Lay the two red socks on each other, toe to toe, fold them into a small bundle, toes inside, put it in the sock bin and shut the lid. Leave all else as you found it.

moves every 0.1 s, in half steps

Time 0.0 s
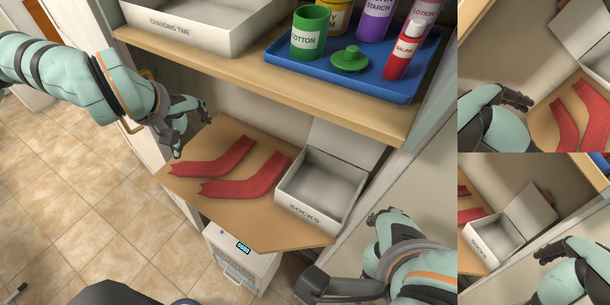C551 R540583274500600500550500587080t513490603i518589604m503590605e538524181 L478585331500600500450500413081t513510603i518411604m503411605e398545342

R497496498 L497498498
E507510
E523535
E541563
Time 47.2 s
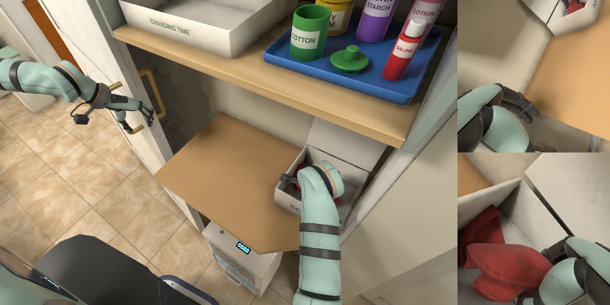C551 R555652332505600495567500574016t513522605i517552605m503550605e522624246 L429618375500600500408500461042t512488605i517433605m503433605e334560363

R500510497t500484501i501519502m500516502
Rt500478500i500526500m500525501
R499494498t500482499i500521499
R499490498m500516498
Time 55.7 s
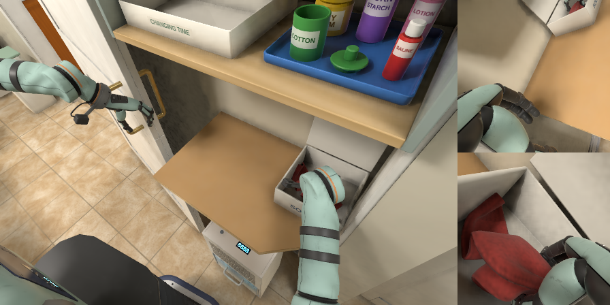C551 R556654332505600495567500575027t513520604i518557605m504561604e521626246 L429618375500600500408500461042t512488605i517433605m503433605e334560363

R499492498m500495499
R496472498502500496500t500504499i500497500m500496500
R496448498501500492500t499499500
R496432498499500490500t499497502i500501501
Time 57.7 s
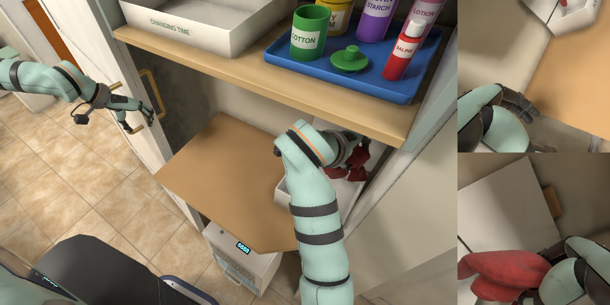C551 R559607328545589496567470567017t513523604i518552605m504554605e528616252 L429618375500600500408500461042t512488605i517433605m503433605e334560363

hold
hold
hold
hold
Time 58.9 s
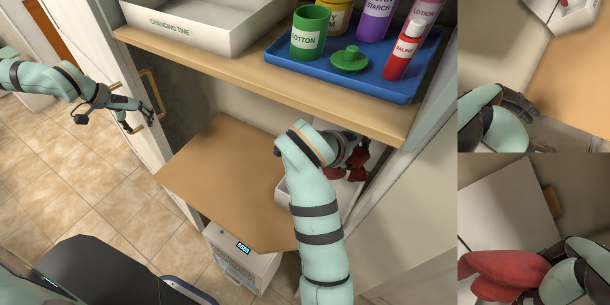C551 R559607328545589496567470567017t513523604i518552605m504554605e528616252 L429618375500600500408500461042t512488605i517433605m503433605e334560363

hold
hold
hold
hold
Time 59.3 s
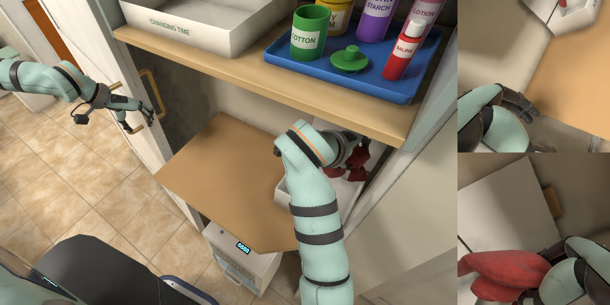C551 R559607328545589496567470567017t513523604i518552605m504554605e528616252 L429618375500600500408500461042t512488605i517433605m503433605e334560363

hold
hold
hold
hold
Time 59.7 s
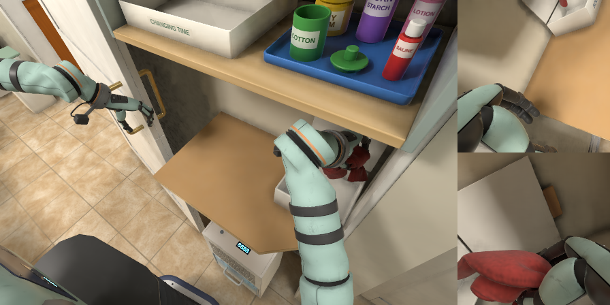C551 R559607328545589496567470567017t513523604i518552605m504554605e528616252 L429618375500600500408500461042t512488605i517433605m503433605e334560363

hold
hold
hold
hold
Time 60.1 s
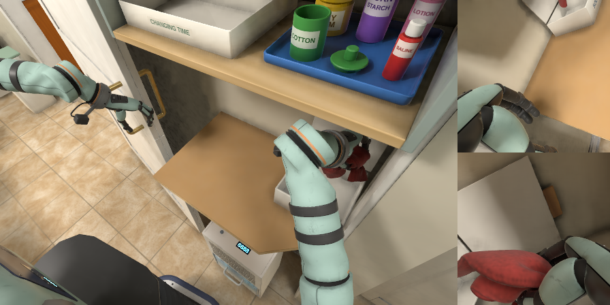C551 R559607328545589496567470567017t513523604i518552605m504554605e528616252 L429618375500600500408500461042t512488605i517433605m503433605e334560363

hold
hold
hold
hold
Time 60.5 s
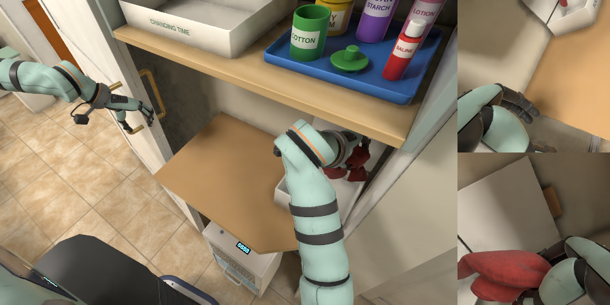C551 R559607328545589496567470567017t513523604i518552605m504554605e528616252 L429618375500600500408500461042t512488605i517433605m503433605e334560363

hold
hold
hold
R499500496
R499520490496500498500
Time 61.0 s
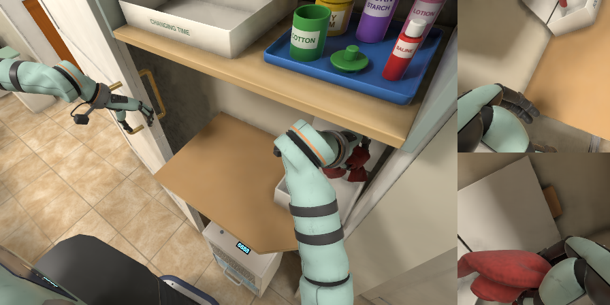C551 R559607327545589496567470567017t513523604i518552605m504554605e528616252 L429618375500600500408500461042t512488605i517433605m503433605e334560363

R500540484489502496500
R500552482485504498500
R500558482484504500500
R493558492490500506500
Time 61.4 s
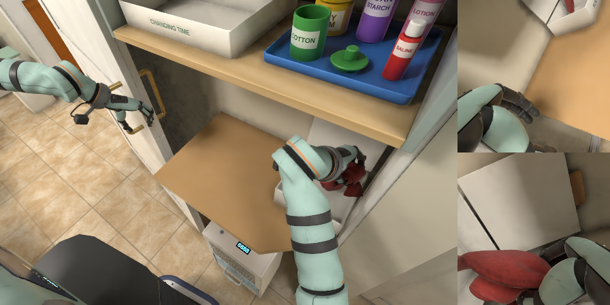C551 R560619324545588486569476569017t513523604i518552605m504554605e526619248 L429618375500600500408500461042t512488605i517433605m503433605e334560363

R487554503496498514500e496510493
R485548513502496520500e496508498
R483542520506492524500
R480538526508492527500
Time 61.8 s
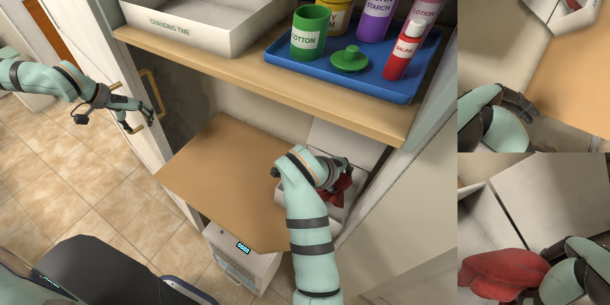C551 R556631327533593487569485571017t513523604i518552605m504554605e525621247 L429618375500600500408500461042t512488605i517433605m503433605e334560363

R480538526508492527500
R483536526508492525500
R486530523507494520500
R489516512503498513500
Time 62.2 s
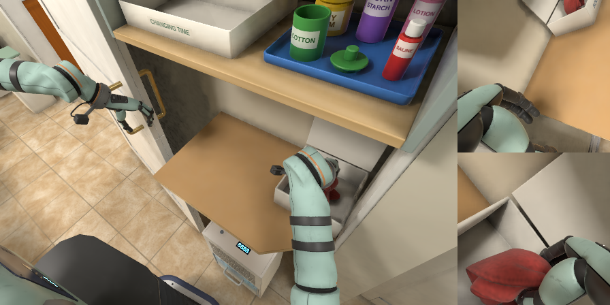C551 R552639333516599494567494574017t513523604i518552605m504554605e523623249 L429618375500600500408500461042t512488605i517433605m503433605e334560363

R494504502
hold
hold
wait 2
R499498498
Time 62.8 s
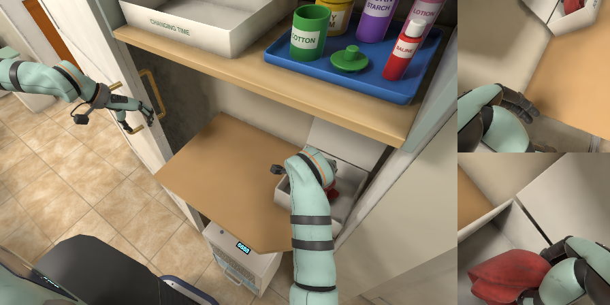C551 R552640334514599494567495574017t513523604i518552605m504554605e523623249 L429618375500600500408500461042t512488605i517433605m503433605e334560363

R503510497501498502500
R505526496502498506500
R505532496501500507500
R506534498499500508500
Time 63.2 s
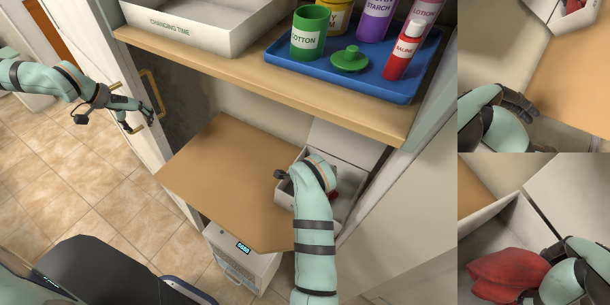C551 R553647333510599495567497574017t513523604i518552605m504554605e522624248 L429618375500600500408500461042t512488605i517433605m503433605e334560363

R507534496499500508500
R505528496501500507500i500501501
R502516496t500493502i500508502m500507501
R500506497t500482502i500520502m500519501
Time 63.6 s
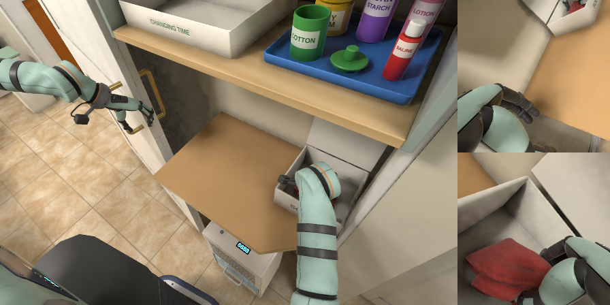C551 R554652333505600495567500574024t513520605i518557606m504557606e521625246 L429618375500600500408500461042t512488605i517433605m503433605e334560363

Rt500475501i500527500m500525501
Rt500479499i500524498m500519500
R499494498i500518497m500513499
R499490498i500506499
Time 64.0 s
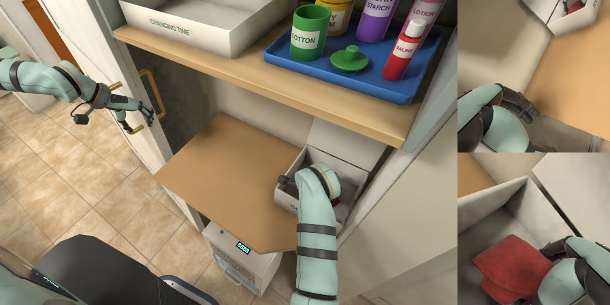C551 R554652333505600495567500574072t513497605i518585605m503580606e521625246 L429618375500600500408500461042t512488605i517433605m503433605e334560363

R500474500i500501500m500504499
R500456500i500497500
R499444498i500498500
R498438501502500499500
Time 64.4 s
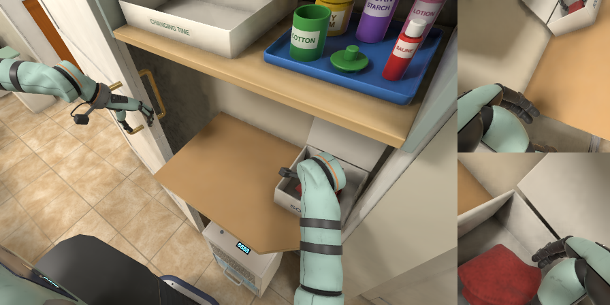C551 R554643333506600495567500575074t513496605i518583605m503583605e523623248 L429618375500600500408500461042t512488605i517433605m503433605e334560363

R498430504506500495500
R497428505509500492500
R498436507509500492500
R498450504508500493500
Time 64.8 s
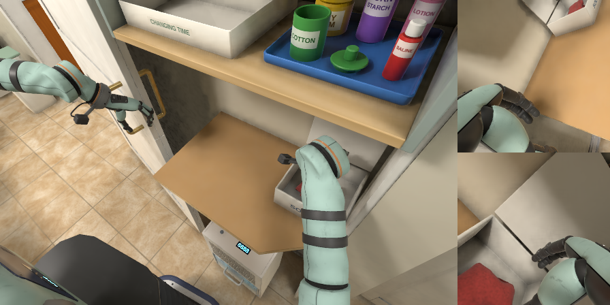C551 R554629335511599501566492574074t513496605i518583605m503583605e525620250 L429618375500600500408500461042t512488605i517433605m503433605e334560363

R498472501505500496500
hold
R499496498
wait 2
R497482508509500495500t500502500i500496500m500497500
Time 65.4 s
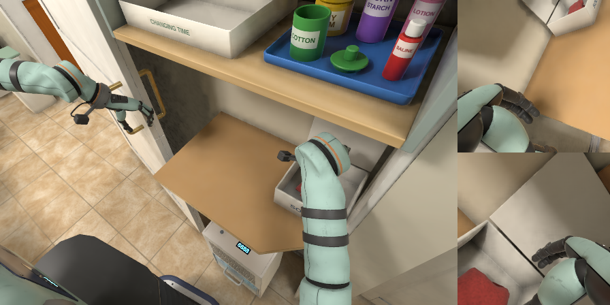C551 R554627335512599503566490574074t513496605i518583605m503583605e526619251 L429618375500600500408500461042t512488605i517433605m503433605e334560363

R496468520516500488500t500508500i500491500m500492500
R494456527521498484500t500505500i500498500m500499500
R494450529524498482500t500506501i500497501m500498500
R492448531525500480500t500500499i500497500m500498500
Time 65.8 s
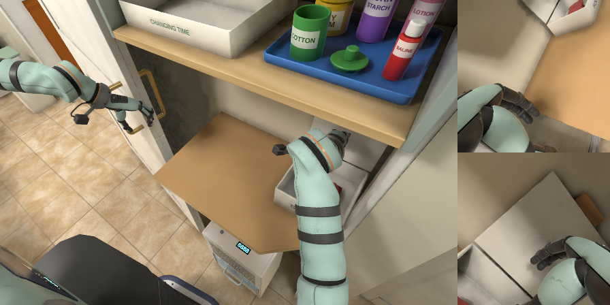C551 R554618341523596517564472572064t513502605i518578605m503579605e526619252 L429618375500600500408500461042t512488605i517433605m503433605e334560363

R494450532527498482500t500503500m500495500
R494448532528498481500m500495500
R495448531527498479500t500504500i500497500m500495500
R495450531525498480500t500506500i500496500m500499500e501494510
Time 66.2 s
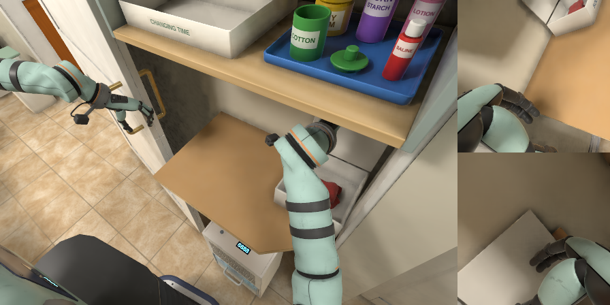C551 R553607350536586536557449565056t513505605i518573605m503574605e525619254 L429618375500600500408500461042t512488605i517433605m503433605e334560363

R494450532525498480500t499500500i500498500m500498500e501494513
R494448532528498481500t500502500i500498500m500498500e498496515
R494452532527498482500t500499500i500501500m500499500e496498517
R496460525522500483500e496498517
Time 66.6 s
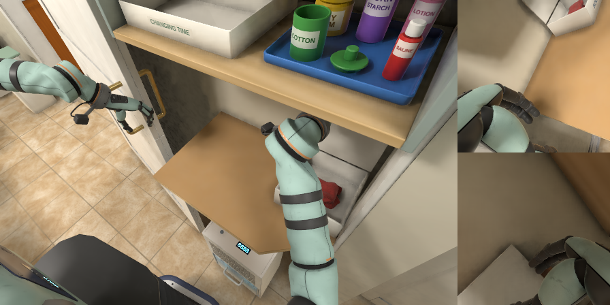C551 R553596358547572551547430554051t513507605i518570605m504572605e525618258 L429618375500600500408500461042t512488605i517433605m503433605e334560363

R497470521518500487500
R508490525
R518510527
R513524515
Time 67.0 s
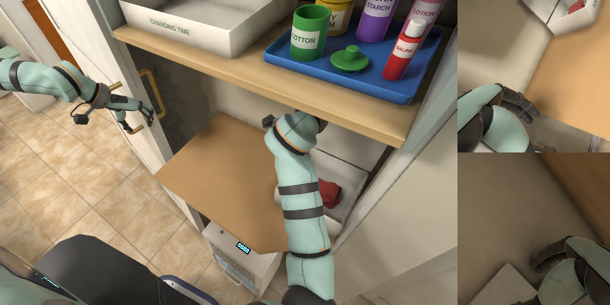C551 R555594364551565556543424548052t513507605i518571605m504572605e524617261 L429618375500600500408500461042t512488605i517433605m503433605e334560363

R501530502
R499518496
R498502494
R488498484m500499500
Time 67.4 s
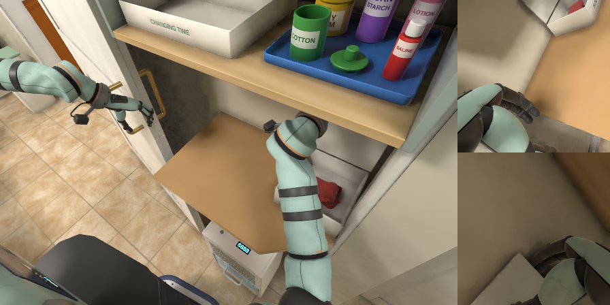C551 R555598364551564557543423548053t513507605i518573605m504573605e523619260 L429618375500600500408500461042t512488605i517433605m503433605e334560363

R479496470
R473496463i500498500m500497500
R471498459
R473500460500500500500i500497500e497512473
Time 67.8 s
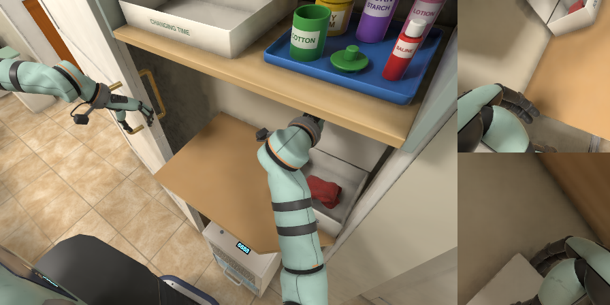C551 R550598357551564557543423548054t513507605i518573605m504574605e522622255 L429618375500600500408500461042t512488605i517433605m503433605e334560363

R478500469m500496499
R487500482i500497500
Ri500497500
hold
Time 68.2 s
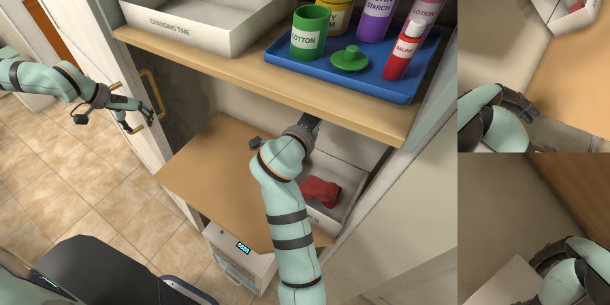C551 R547598353551564557543423548052t513507605i518572605m504571605e522624252 L429618375500600500408500461042t512488605i517433605m503433605e334560363

Rm500498500
R498500494498500501500
R484506476492500507500
R469514458485500513500
R461526447477500520500
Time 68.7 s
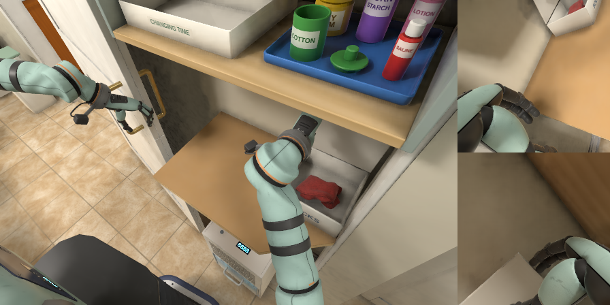C551 R543599348548569554546428551053t513507605i518573605m503573605e520625250 L428618375500600500408500461042t512488605i517433605m503433605e334560363

R458538441473500524500i500496501m500497501e482520486
R461552444472500525500i500495501m500496501e478524484
R465564451469500525500e472528487
R467560454469500525500i500500499e469526492
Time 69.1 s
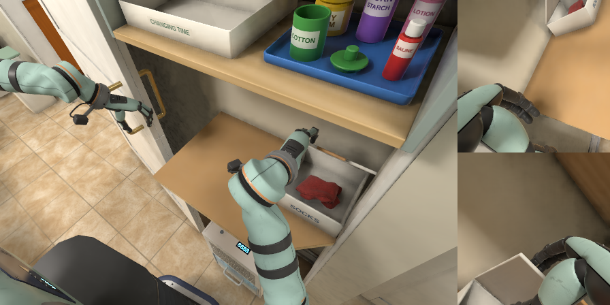C551 R533610335535585539557448563050t513507605i518569606m503570605e515631246 L429618375500600500408500461042t512488605i517433605m503433605e334560363

R466558453471500525500i500502500m500501500e468526494
R467560457473500524500i500502500m500502500e468524494 L495496494500500500500
R474562464473500524500e472520495
R483560475476500521500
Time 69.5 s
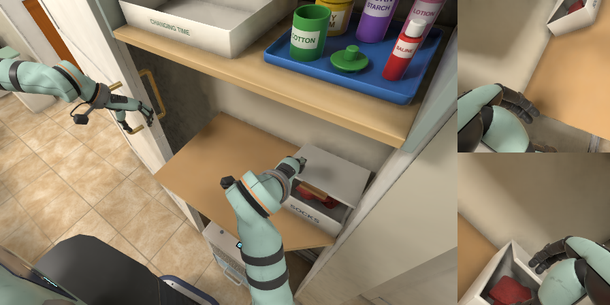C551 R526624326518596521564473572052t513507605i518571606m503572605e509636243 L428618374500600500408500461042t512488605i517433605m503433605e334560363

R491554487480500517500
R495548491483500515500
R498540494486500512500
R497520497492500507500
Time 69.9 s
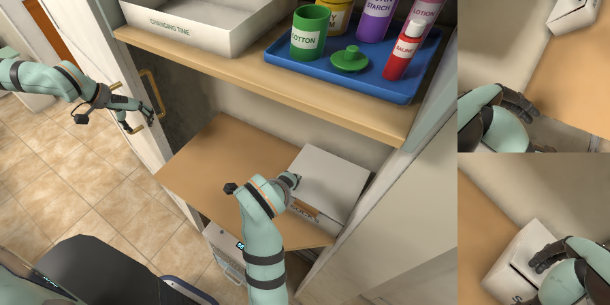C551 R525636324507599508566489574052t513507605i518571606m503572605e506638243 L429618375500600500408500461042t512488605i517433605m503433605e334560363

R497504497497500503500
hold
hold
R500474500m500498500
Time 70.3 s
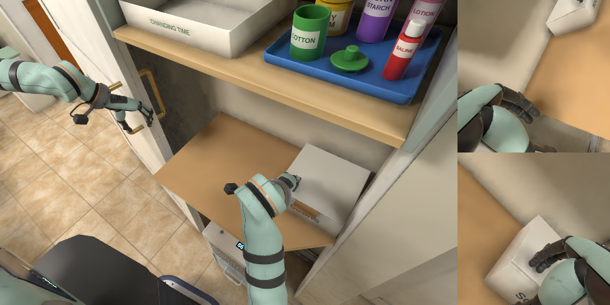C551 R524636324506600507567491574053t513507605i518572606m503573605e505638243 L428618375500600500408500461042t512488605i517433605m503433605e334560363

R497446503500498500500t500496500i500504500m500502501
R488434511502492499500t500491500i500509500m500508500
R479436519503484497500 L499496498
R471444525506474495500
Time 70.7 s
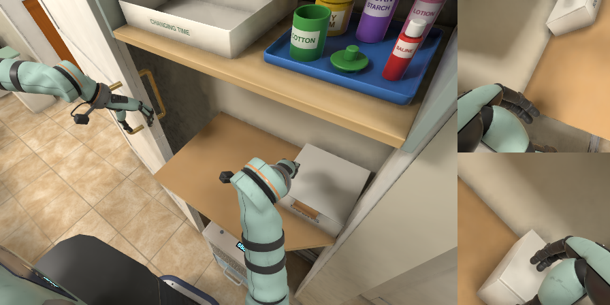C551 R522624326506599508562489578066t513500605i518579606m503578605e506636253 L429618375500600500408500461042t512488605i517433605m503433605e334560363

R468452531509470495500
R470460529507472496500m500501500
R474468525506476498500
R485480513504486499500
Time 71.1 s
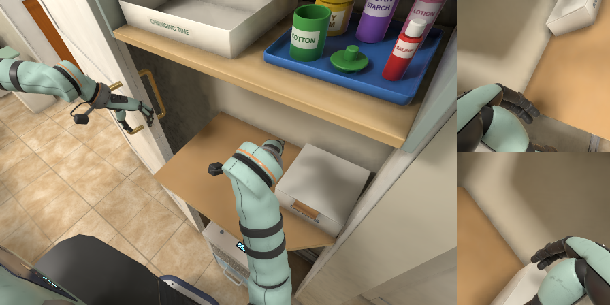C551 R516616333507599515544484589070t513498605i518580606m503580605e509632259 L429618375500600500408500461042t512488605i517433605m503433605e334560363

R494492502
hold
hold
hold
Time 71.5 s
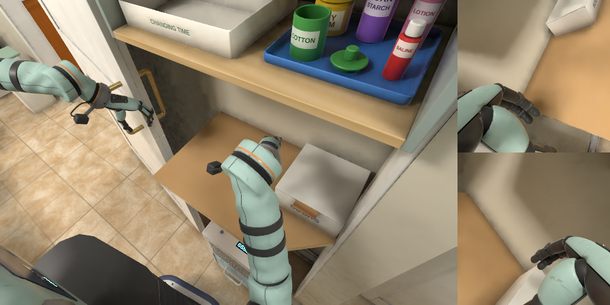C551 R515615334507598516542483589070t513498605i518580606m503580605e509632259 L429618375500600500408500461042t512488605i517433605m503433605e334560363

hold
hold
hold
hold
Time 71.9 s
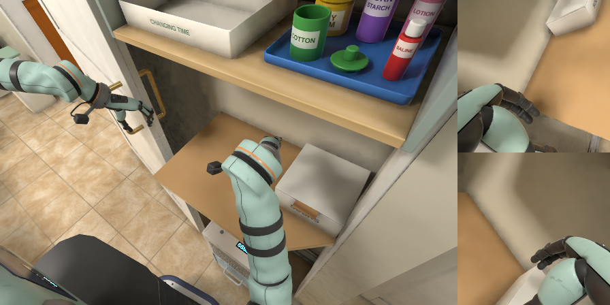C551 R515615334507598516542483589070t513498605i518580606m503580605e509632259 L429618375500600500408500461042t512488605i517433605m503433605e334560363

done
